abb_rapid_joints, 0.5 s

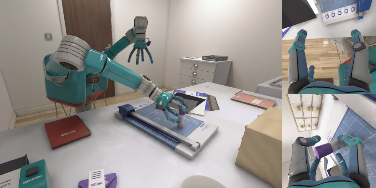R joints 111 61 -116 94 -142 38 143, 704 -291 88, 84 -2 -54, -36 72 -59, 60, tips 0 -36 123, 37 0 123, 0 37 123, -37 0 123. L joints 131 32 -82 72 -56 98 -20, 447 1 267, 0 0 -100, 0 -100 0, 126, tips 0 73 123, 73 0 123, 0 -73 123, -73 0 123. Torso joints 253. Camera 656 -879 376, -21 92 -34, 97 23 1
T_ROB_R: MoveAbsJ [110.5,61.2,-115.9,93.6,-142.3,38.1,143.1], vmax, fine, tool0;
T_ROB_R: g_MoveTo 59.5;
T_ROB_R: Set_thumb [0.0,-36.4,123.1];
T_ROB_R: Set_index [36.5,0.0,123.4];
T_ROB_R: Set_middle [0.0,36.5,123.4];
T_ROB_R: Set_ring [-36.5,0.0,123.4];
T_ROB_L: MoveAbsJ [130.9,31.5,-81.9,71.9,-55.8,98.0,-19.9], vmax, fine, tool0;
T_ROB_L: g_MoveTo 126.1;
T_ROB_L: Set_thumb [0.0,72.7,123.1];
T_ROB_L: Set_index [72.8,0.0,123.1];
T_ROB_L: Set_middle [0.0,-72.8,123.1];
T_ROB_L: Set_ring [-72.8,0.0,123.1];
Set_torso [252.9];

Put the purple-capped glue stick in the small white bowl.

T_ROB_R: MoveAbsJ [110.7,61.5,-115.9,94.0,-142.2,38.3,143.0], vmax, fine, tool0;
T_ROB_R: g_MoveTo 60.1;
T_ROB_R: Set_thumb [0.0,-36.7,123.1];
T_ROB_R: Set_index [37.5,0.0,123.0];
T_ROB_R: Set_middle [0.0,37.5,123.0];
T_ROB_R: Set_ring [-37.6,0.0,123.0];
